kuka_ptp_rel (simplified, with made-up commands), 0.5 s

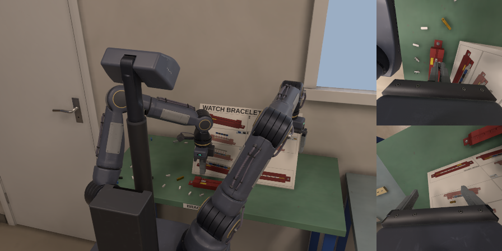R joints 18 13 11 77 -22 88 7, 440 -379 181, 0 0 -100, 26 97 0, 110. L joints -35 37 17 94 -24 69 -25, 358 -73 68, -1 1 -100, 100 5 -1, 5. Torso joints 483. Base. Camera -766 -379 887, 84 27 -47, 29 -96 -3

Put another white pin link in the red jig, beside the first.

L: PTP_REL {A1 -2.20, A2 2.99, A3 0.59, A4 -1.01, A5 -0.63, A6 -1.26, A7 1.09}
L: GRIP(0.0)
